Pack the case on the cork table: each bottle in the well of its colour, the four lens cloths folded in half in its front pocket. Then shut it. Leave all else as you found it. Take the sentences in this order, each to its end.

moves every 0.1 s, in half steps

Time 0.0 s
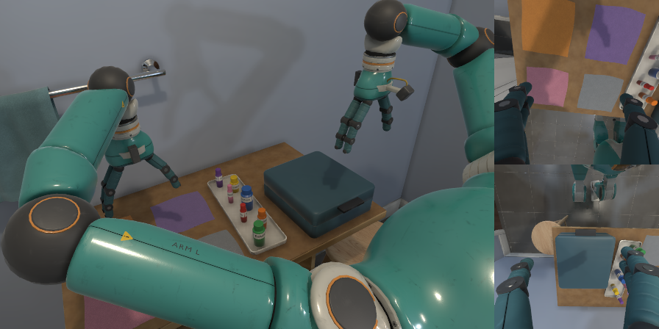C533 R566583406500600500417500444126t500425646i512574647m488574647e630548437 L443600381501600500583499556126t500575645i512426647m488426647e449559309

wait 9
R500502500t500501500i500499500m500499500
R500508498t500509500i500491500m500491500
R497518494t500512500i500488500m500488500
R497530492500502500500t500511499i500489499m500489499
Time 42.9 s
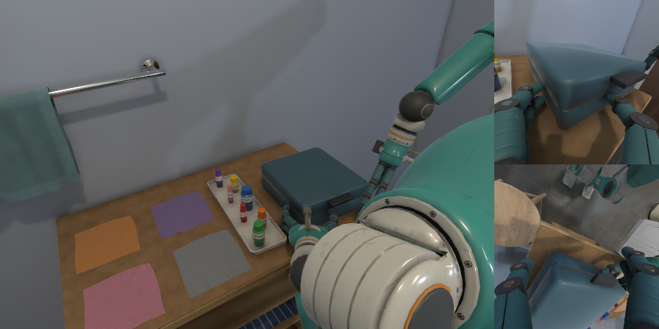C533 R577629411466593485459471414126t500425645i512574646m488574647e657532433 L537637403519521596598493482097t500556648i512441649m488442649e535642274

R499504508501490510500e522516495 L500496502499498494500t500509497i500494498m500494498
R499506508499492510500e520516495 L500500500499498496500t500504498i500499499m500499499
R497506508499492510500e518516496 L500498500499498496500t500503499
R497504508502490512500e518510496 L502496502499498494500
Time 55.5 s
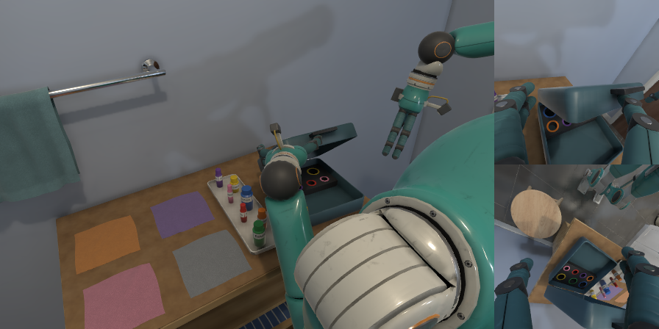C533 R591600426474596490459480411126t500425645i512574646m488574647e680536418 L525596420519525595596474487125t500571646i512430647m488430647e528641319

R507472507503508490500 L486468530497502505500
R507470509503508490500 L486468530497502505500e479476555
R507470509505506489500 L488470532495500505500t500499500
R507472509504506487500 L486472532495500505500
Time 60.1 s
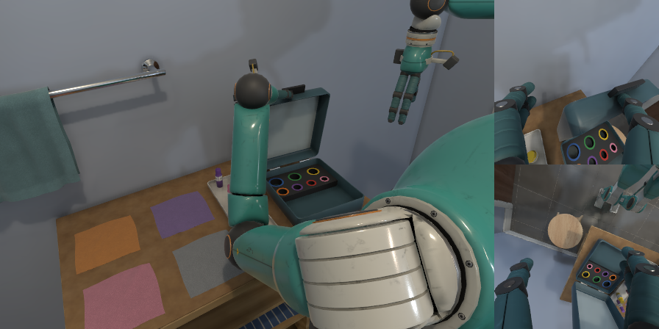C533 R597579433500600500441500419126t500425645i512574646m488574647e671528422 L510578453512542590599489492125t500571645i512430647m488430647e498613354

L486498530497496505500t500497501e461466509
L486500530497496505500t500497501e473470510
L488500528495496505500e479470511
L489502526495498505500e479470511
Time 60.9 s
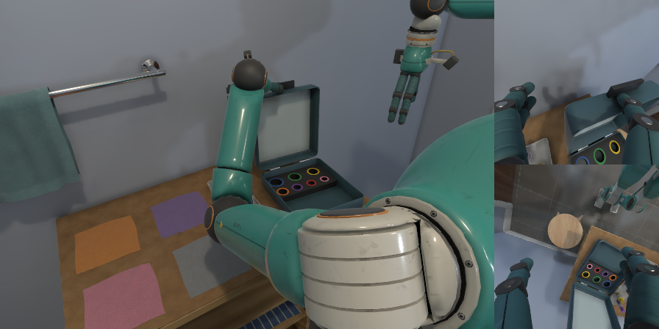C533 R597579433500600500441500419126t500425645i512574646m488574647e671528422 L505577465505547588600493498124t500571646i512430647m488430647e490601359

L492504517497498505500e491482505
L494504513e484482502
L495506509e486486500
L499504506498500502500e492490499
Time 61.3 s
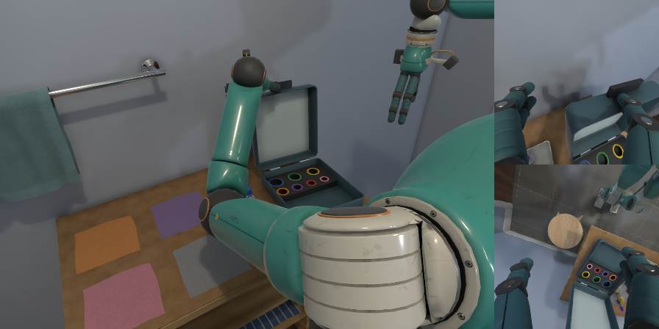C533 R597579433500600500441500419126t500425645i512574646m488574647e671528422 L503577467504548587600494499124t500571646i512430647m488430647e488597360

L500504502
L500504500t500498500
Lt500499500
hold
L498504502
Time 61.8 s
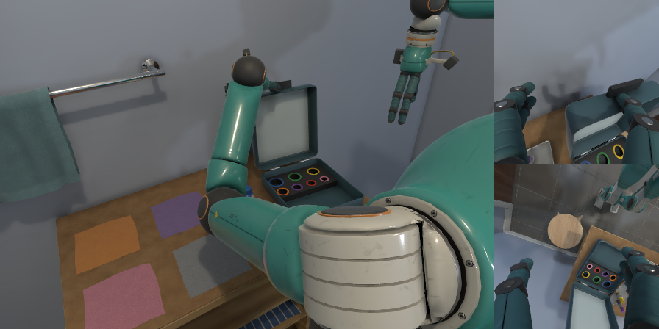C533 R597579433500600500441500419126t500425645i512574646m488574647e671528422 L503577468503549587600494500124t500571645i512430647m488430647e487596360

L497504505
L497504506496500503500
L497504506
L497506508
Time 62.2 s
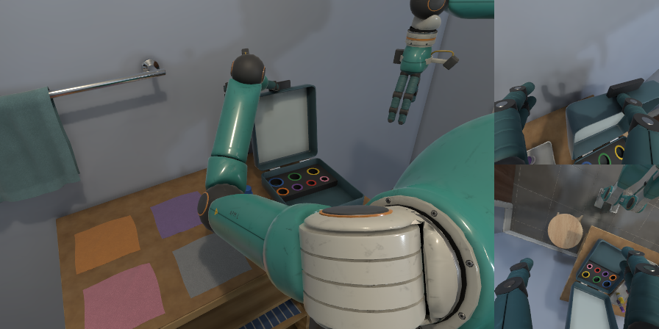C533 R597579433500600500441500419126t500425645i512574646m488574647e671528422 L502578469503550587600494500124t500571645i512430647m488430647e487595361

L497506508498500502500
L500500500500500500500t500499501
L502502498500500500500
hold
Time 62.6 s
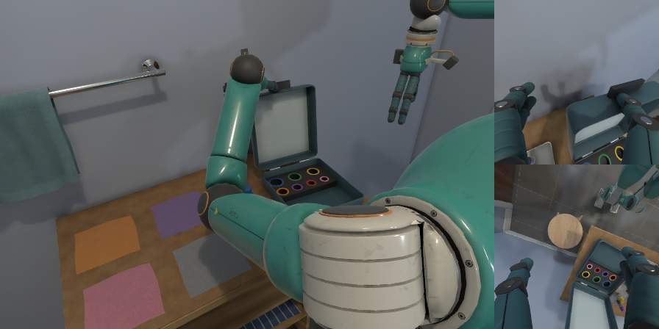C533 R597579433500600500441500419126t500425645i512574646m488574647e671528422 L502578469503550587600494501124t500571646i512430647m488430647e487595361

hold
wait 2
L501494496498500502500
L501486490t500500499
L497480476494498501500
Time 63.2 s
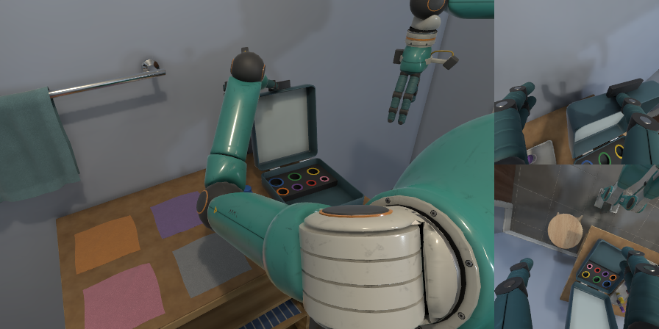C533 R597579433500600500441500419126t500425645i512574646m488574647e671528422 L502577468502551586600495501123t500570646i512430647m488430647e487594361

L493480465490496499500t500497499i500504500m500504500
L492484457488496498500t500489500i500512500m500512500
L491490453485496496500t500488500i500512500m500512500
L489494453483494496500t500491500i500511500m500511500e479480495
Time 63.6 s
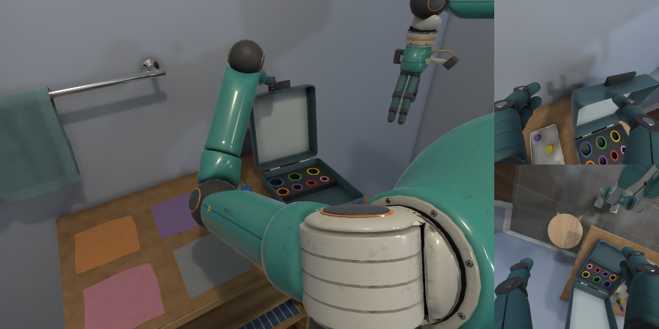C533 R597579433500600500441500419126t500425645i512574646m488574647e671528422 L500573459500558581600494504104t500561645i512440647m488440647e484592360

L488496457481494497500t500494500i500511500m500512500e473472494
L487500467481494497500t500496500i500512500m500512500e477470497
L487506476479494497500t500495500i500511500m500512500e480468499
L485508480479494497500t500493500i500511500m500512500e478462499
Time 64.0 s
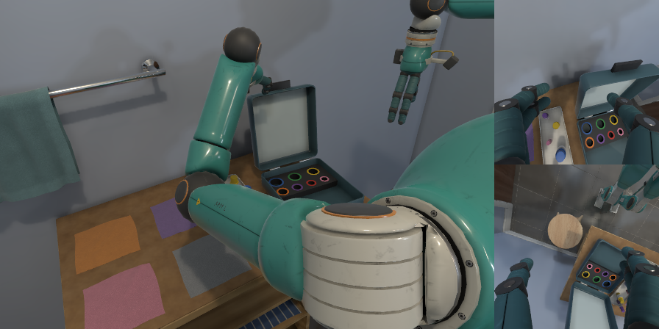C533 R597579433500600500441500419126t500425645i512574646m488574647e671528422 L497573451498569572599492510084t500554646i512453647m488454647e478585359

L485508482479494497500t500492500i500512500m500512500e477460497
L483506480479492495500t500491500i500512500m500512500e479460497
L483508480479492495500t500491500i500512500m500512500e486466498
L483510480479494497500t500491500i500511500m500511500e490470499
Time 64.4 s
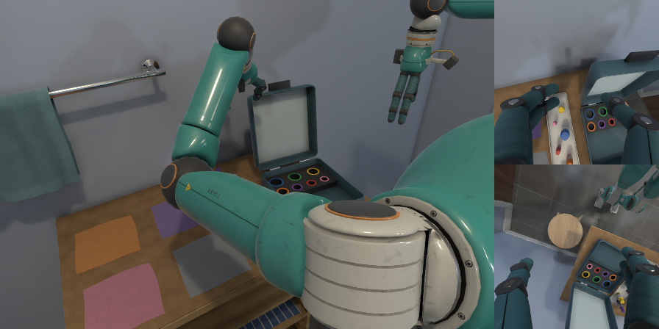C533 R597579433500600500441500419126t500425645i512574646m488574647e671528422 L494576446496580560598491517060t500544646i512467647m488468647e474578359

L483508482479494497500t500489500i500505500m500505500e488466498
L483508480479492497500t500488500i500504500m500504500e485462496
L483508480479492497500t500488500e487464496
L483508480479494497500t500493498i500508498m500508498e487462496
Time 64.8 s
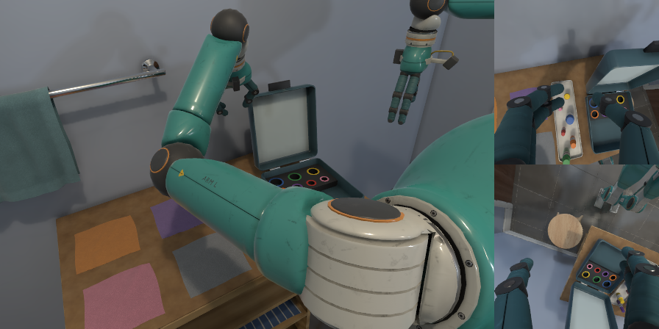C533 R597579433500600500441500419126t500425645i512574646m488574647e671528422 L490577442495588547597493524039t500530646i512474647m488474647e471570358

L483508480479494495500t500497500i500501500m500501500e489462495
L483506482479492495500t500498500m500499500e493466495
L483508482479492497500e495466497
L483510480479494497500e493468495
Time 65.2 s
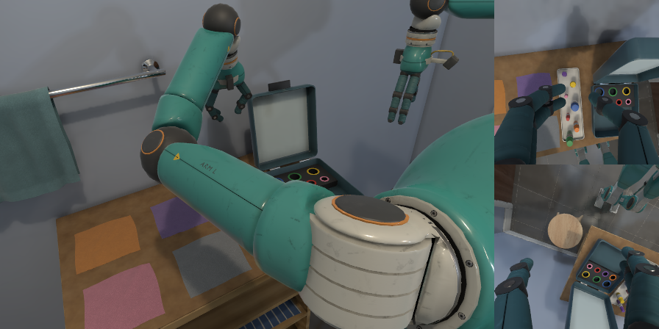C533 R597579433500600500441500419126t500425645i512574646m488574647e671528422 L486579437496595532595494530034t500526645i512475647m488476646e469562357

L483508480481494497500e495468497
L483508480479492497500e500470498
L485508480479492497500e502468502
L483510480479494497500e502472500
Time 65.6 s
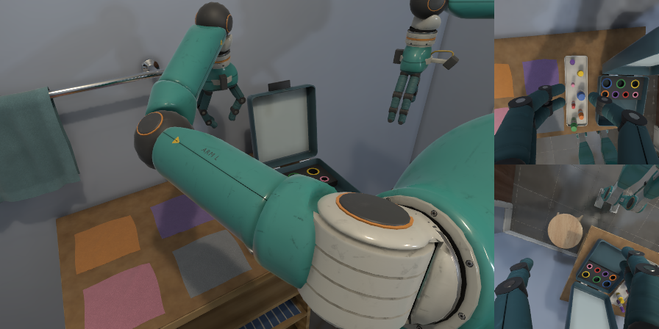C533 R597579433500600500441500419126t500425645i512574646m488574647e671528422 L483581432497598517593497536034t500526645i512475647m488475646e469555356

L481508482481494497500e502472502
L484508484481494497500e506480503
L488508484483494496500e507484505
L492504489488496498500e506488503
